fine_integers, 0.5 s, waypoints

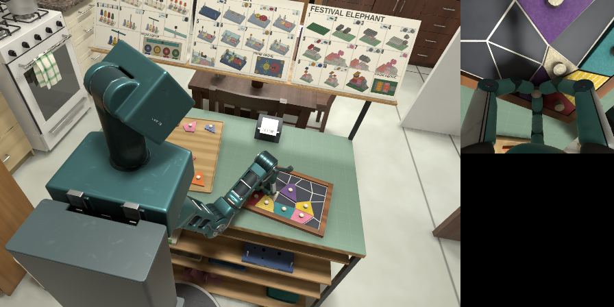R 473 -264 15, 0 0 -100, -98 20 0, 14, tips 0 -16 136, 12 7 136, -14 8 136. Base. Camera -291 -212 965, 70 9 -71, 20 -98 8
47272,-26426,1470,-19799,24367,-14,1386,0,-1566,13608,1172,676,13607,-1429,825,13627,0,0,0

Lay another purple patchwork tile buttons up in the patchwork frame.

47271,-26420,1436,-19800,24371,-1,2173,0,-1898,13601,1488,886,13599,-1789,1060,13606,-7,0,5
